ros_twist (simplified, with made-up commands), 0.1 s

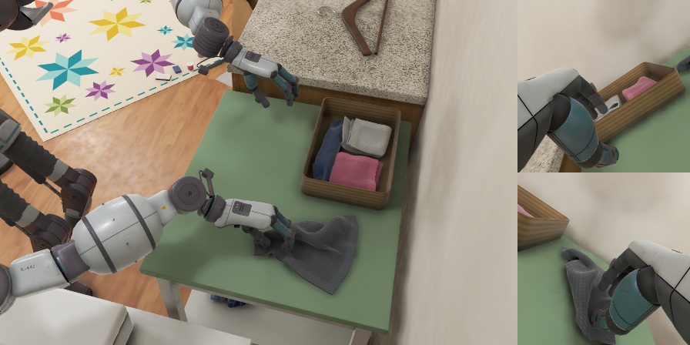R 879 -187 34, 45 1 -89, 89 0 45, 35, tips 21 31 153, 30 86 155, 6 86 155. L 797 213 125, 43 -5 -90, -89 9 -44, 60, tips 21 -18 153, 30 -98 154, 6 -98 154. Camera 1004 -855 1079, -16 63 -76, 97 23 -1

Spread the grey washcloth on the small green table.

right_twist: {linear: {x: -0.106, y: 0.073, z: 0.002}, angular: {x: 0.00, y: 0.00, z: 0.00}}
right_gripper: {position: 0.042}
right_thumb: {thumb_x: 0.003, thumb_y: -0.007, thumb_z: -0.009}
right_index: {index_x: 0.000, index_y: 0.000, index_z: 0.000}
right_middle: {middle_x: 0.000, middle_y: 0.000, middle_z: 0.000}
left_twist: {linear: {x: 0.000, y: 0.000, z: 0.000}, angular: {x: 0.00, y: 0.00, z: 0.00}}
left_gripper: {position: 0.060}
left_thumb: {thumb_x: 0.000, thumb_y: 0.000, thumb_z: 0.000}
left_index: {index_x: 0.000, index_y: 0.000, index_z: 0.000}
left_middle: {middle_x: 0.000, middle_y: 0.000, middle_z: 0.000}
